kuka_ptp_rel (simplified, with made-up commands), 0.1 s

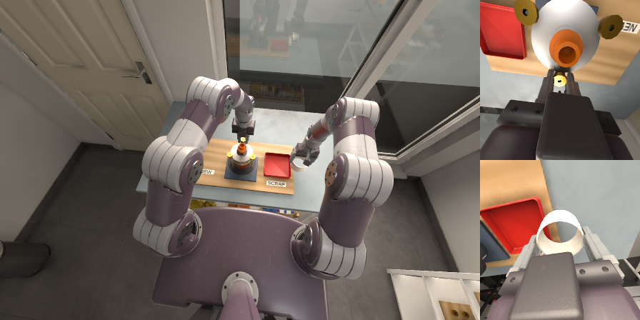R joints 7 47 30 79 0 24 -7, 483 -241 103, 0 0 -100, -1 -100 0, 84. L joints -17 41 26 72 0 41 -166, 512 53 192, 0 0 -100, 4 100 0, 25. Torso joints 847. Base. Head 7 60. Camera 10 7 885, 49 6 -87, 12 -99 0

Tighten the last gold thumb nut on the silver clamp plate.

R: GRIP(74.2)
L: GRIP(0.1)
